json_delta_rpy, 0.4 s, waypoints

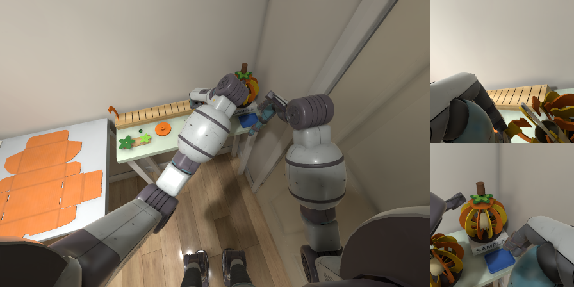R 537 -196 211, 12 46 -88, 88 -46 -12, 119, tips 21 -14 152, 30 130 154, 6 130 155. L 644 30 144, 3 17 -99, -58 -80 -15, 0, tips 22 -51 153, 25 -68 155, 9 -56 78. Base. Camera 115 -4 758, 51 -3 -86, -6 -100 0

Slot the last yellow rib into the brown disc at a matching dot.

{"right": {"position": {"x": 0.1, "y": 0.0, "z": 0.1}}, "left": {"position": {"x": 0.0, "y": -1.0, "z": -1.0}, "thumb": {"thumb_x": 3.9, "thumb_y": -16.0, "thumb_z": -6.0}, "index": {"index_x": 2.4, "index_y": 16.0, "index_z": -6.1}, "middle": {"middle_x": 0.0, "middle_y": 0.0, "middle_z": -0.1}}, "base": {"forward": 0.7, "left": 1.0, "turn_left": 0.1}}
